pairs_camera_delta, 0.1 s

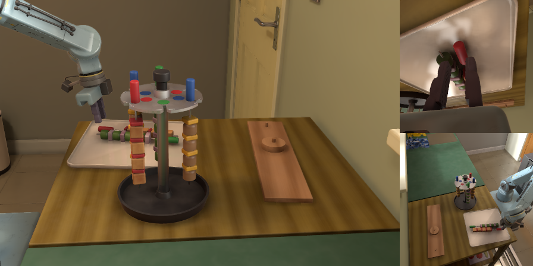R -269 -50 1174, 15 91 38, 17 -41 90, 22. Base. Camera 510, 2 -91 -42

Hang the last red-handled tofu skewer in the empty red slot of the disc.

position x=+1 y=+5 z=+3 rotation rx=+0.0 ry=+0.2 rz=+0.1 | base forward=+0 left=+0 turn_left=+0.0
